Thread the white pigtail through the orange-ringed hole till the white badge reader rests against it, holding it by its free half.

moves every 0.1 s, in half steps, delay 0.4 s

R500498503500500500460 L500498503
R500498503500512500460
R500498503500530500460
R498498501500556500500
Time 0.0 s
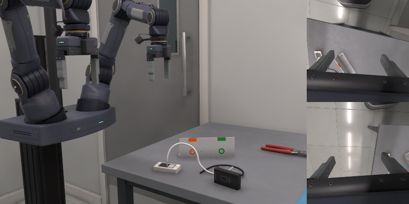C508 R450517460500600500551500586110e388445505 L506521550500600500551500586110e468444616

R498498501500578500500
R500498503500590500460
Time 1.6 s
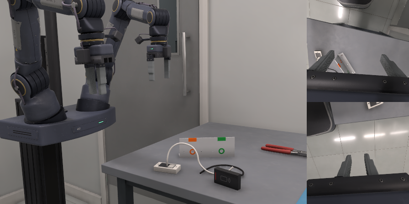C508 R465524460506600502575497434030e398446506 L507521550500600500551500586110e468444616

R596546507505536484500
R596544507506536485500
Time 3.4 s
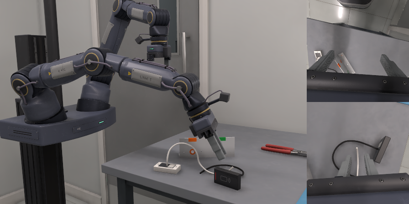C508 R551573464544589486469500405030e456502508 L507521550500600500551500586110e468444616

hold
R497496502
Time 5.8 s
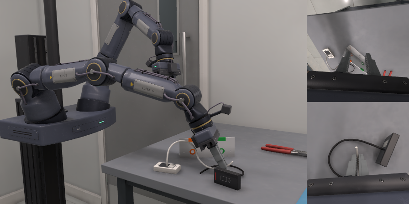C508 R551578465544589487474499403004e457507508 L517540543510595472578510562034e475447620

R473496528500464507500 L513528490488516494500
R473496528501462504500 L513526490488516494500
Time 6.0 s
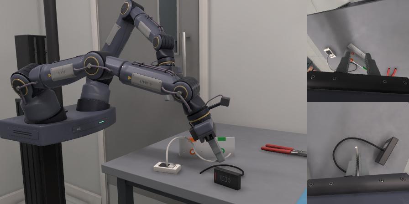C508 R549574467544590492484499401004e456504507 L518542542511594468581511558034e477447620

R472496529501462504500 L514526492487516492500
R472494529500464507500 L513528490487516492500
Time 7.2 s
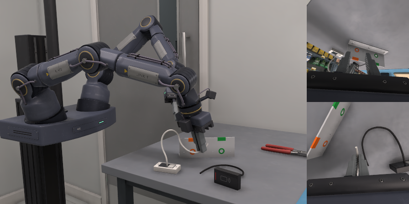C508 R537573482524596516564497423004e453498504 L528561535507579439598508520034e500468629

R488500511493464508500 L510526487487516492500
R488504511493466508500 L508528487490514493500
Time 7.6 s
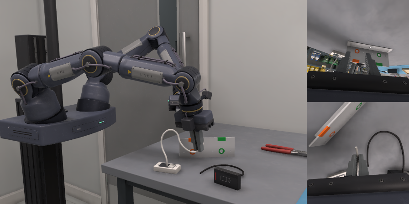C508 R535573484515598516582497443004e455502506 L531567533503573431600503508034e508480635

R489546528492470506500 L501546472
R492548526494476505500 L499538473
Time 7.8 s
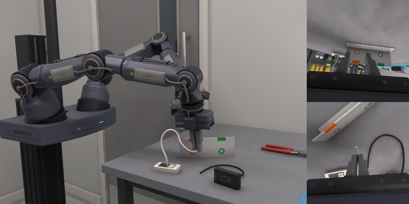C508 R534573484511598515587498451004e456504507 L532570532501570429600502504034e510484636

R493534518497484502500 L497526480500500500500
R494518509498492501500 L498512491
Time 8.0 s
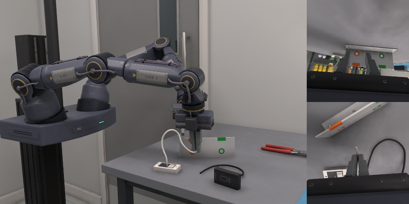C508 R533575486507599513593498463004e457506508 L533574530500568427600500500034e512490637

L498504497
hold
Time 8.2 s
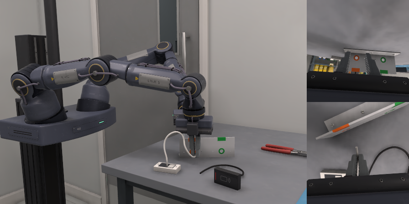C508 R533580489503599511596500473004e458508510 L533579527500568427600500500034e514495634

hold
hold
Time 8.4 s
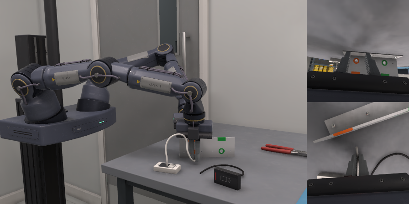C508 R532584490502599510598500478004e459510512 L533581525500568427600500499034e515498632

hold
L496496501
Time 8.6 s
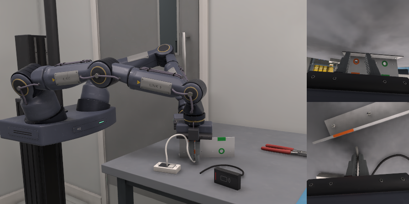C508 R533584491502599510598500479004e459511512 L533581525500568427600500500034e515498631

R494498502
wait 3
R496498508497494500500
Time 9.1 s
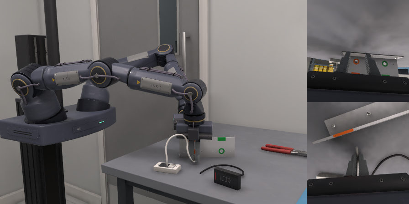C508 R533584490502599510598500479004e459511512 L533581525500568427600500500034e515498631

R495498516493488500500
R493496528486484501500
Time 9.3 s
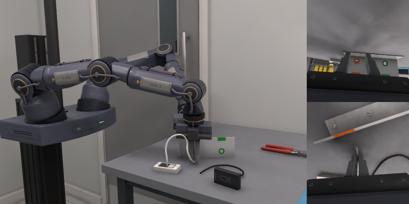C508 R532584491502599510598500479004e459510512 L533581525500568427600500500034e515498631

R493496533484482502500
R495494529488486501500
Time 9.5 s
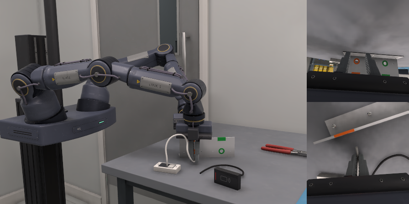C508 R532584491502599510598500479004e459509512 L533581525500568427600500500034e515498631

R496494521
R499494516504498499500
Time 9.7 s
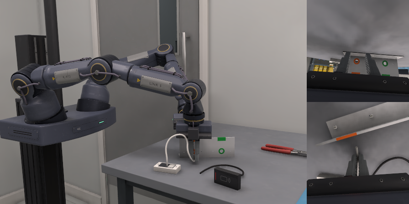C508 R532584493501600507599500484004e459505515 L533581525500568427600500500034e515498631

R499496516510498500500
R498498517519494498500
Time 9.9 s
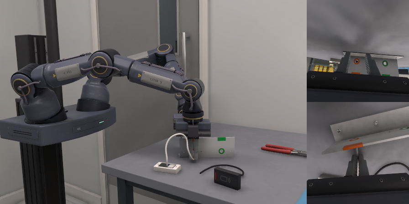C508 R532584497500600501600500491004e460501518 L533581525500568427600500500034e515498631

R499498518527492499500
R498498514527492499500
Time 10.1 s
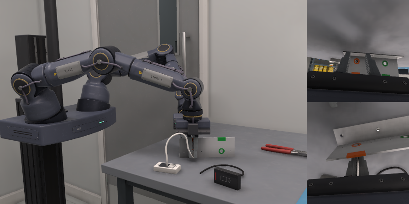C508 R532583498500600500600500492004e460500518 L533581525500568427600500500034e515498631

R497498510520494500500
R498496507512496499500
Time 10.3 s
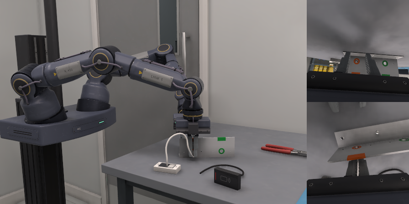C508 R532583500500600505600500493004e459501517 L533581525500568427600500500034e515498631

hold
hold
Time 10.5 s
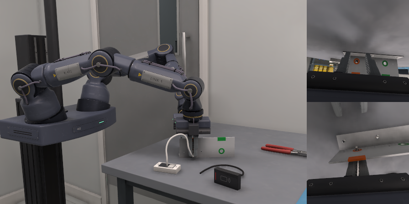C508 R532583502500599513600500496004e459503516 L533581525500568427600500500034e515498631

hold
R496498501 L499498486500500500486
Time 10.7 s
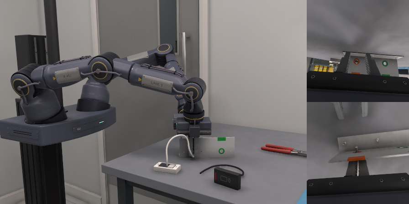C508 R533583502500598520600500498004e459507514 L533581525500568427600500500034e515498631

L499498468
L497498450
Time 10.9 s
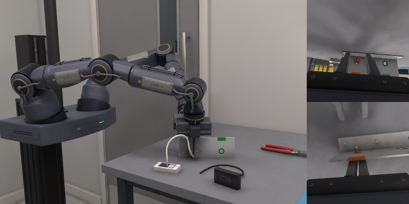C508 R533583503500597522600500499004e459508513 L533581525500568427600500500034e515498631

L498498441
L498498444
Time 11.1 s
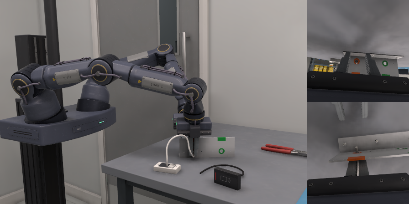C508 R533583503500597522600500499004e459508513 L533581525500568427600500500034e515498631

L498500461
L498500474
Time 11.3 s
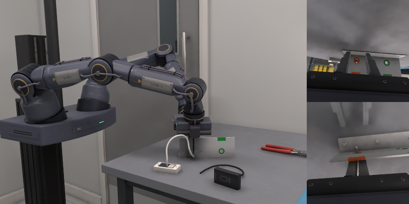C508 R533583503500598522600500499004e459508513 L533581521500568427600500500034e515498628

L499500483
hold
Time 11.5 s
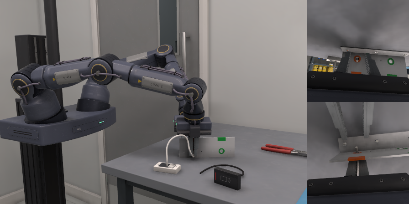C508 R533583503500598522600500499004e459508513 L533581513499568427600500499034e514500620

hold
hold
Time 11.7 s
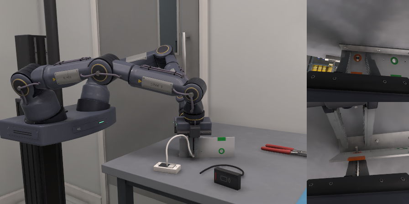C508 R533583503500598522600500499004e459508513 L533581510500568427600500500029e514500618

L498498501500500500480
hold
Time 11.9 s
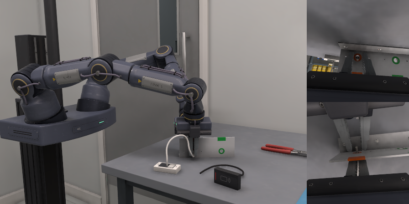C508 R533583503500598522600500499004e459508513 L533582509500568427600500500020e514500616

hold
L497498500
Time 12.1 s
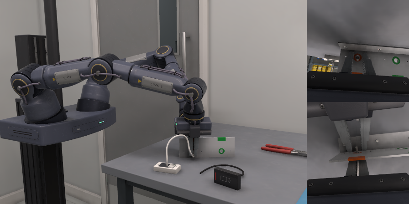C508 R533583503500598522600500499004e459508513 L533582509500568427600500500020e514501616

hold
hold
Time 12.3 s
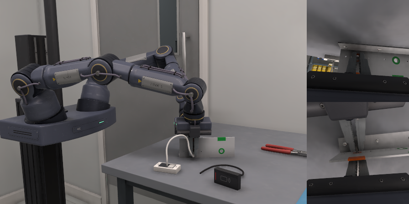C508 R533583503500598522600500499004e459508513 L533582509500568427600500500004e514501616

R496498501500500500518 L497498500500500500506
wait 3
L498498501500500500506
hold
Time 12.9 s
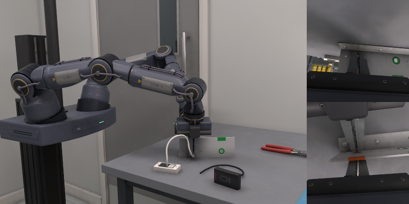C508 R532583503500598522600500499004e459508513 L533582509499568427600500500003e514501616

hold
R497498500
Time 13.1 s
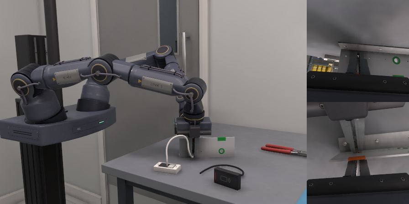C508 R532583503500598522600500499021e459508513 L533581508499568427600500500004e514501616

R498486497
R496466495
R494440489 L498498504
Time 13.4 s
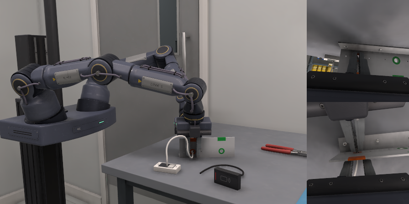C508 R532583503500598522600500499022e459508513 L533581509499568427600500500004e514501616

R491420482 L498498514
R491426474497508500497 L499498531
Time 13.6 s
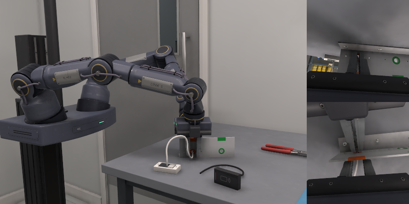C508 R533583503500598522600500499022e459508513 L533581509499568427600500500004e514501616

R488454474496522501500 L499498551
R488478474494532502500 L498500570
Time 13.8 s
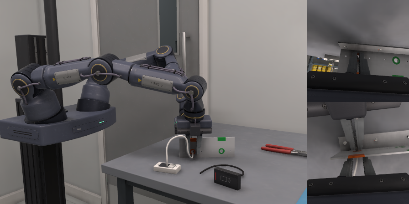C508 R533578502500598522600500499022e459505513 L533581509499568427600501500004e514501616

R488490474492534503497 L498498577
R487492470491536502500 L497500582
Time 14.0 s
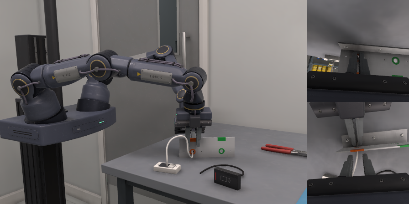C508 R532570499500598522600500498022e458502512 L533581510499568427600500500004e514500619

R486494468491536502497 L497500582
R485496467491536502500 L497498582
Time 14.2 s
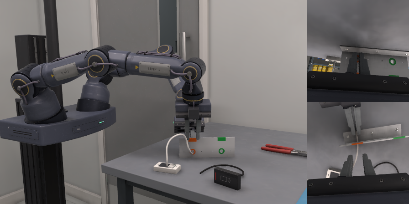C508 R531566496502598520599500488019e456498511 L533581517500568427600500500004e515499625

R483498465491538502497 L499498584
R485496471492532503500 L497498578
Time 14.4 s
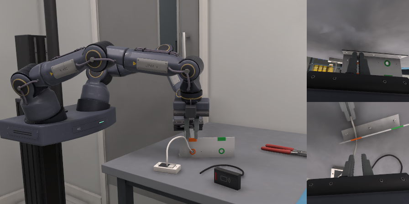C508 R531565494503598518598501479017e456496511 L533581523500568427600500500004e515498629

R489496476494524502497 L498498570
R492500486496516501500 L497500562
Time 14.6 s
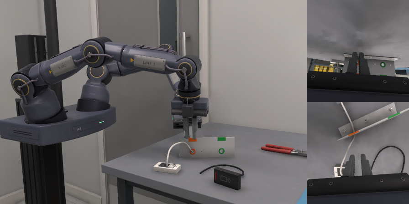C508 R529565491504599514594501466014e454493510 L533582532500568427600500500004e515498637

R494500492497508500497 L498500557
R497498500500502500500 L498498550
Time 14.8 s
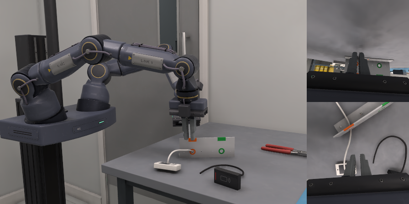C508 R527565486505599509587500450011e453490510 L533582543500568427600500500004e513498650

L498498537
L499500521
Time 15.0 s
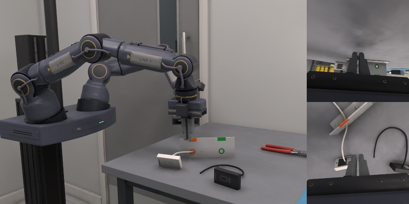C508 R527565484505600507583500444005e453489510 L533581550500568427600500500004e511498656

hold
L498498501
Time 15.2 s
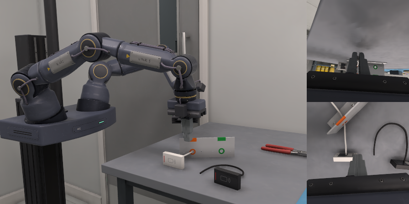C508 R527565483505600506581500442000e453489510 L533582556500568427600500500004e509498661

hold
hold
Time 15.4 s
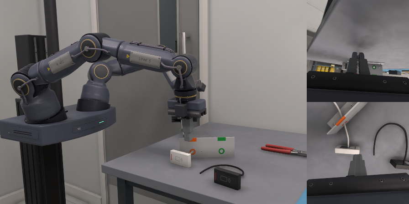C508 R527565484505600507581500442000e453490510 L533582559500568427600500500004e509498663

L498498507
L498498517
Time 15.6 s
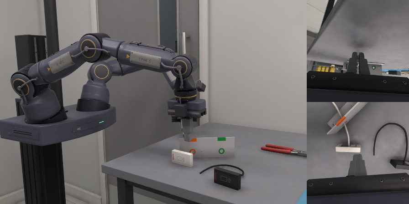C508 R527565484505600507582500442000e453490510 L533582560499568427600500500004e508498664

L498498527
L498498534
L496498538
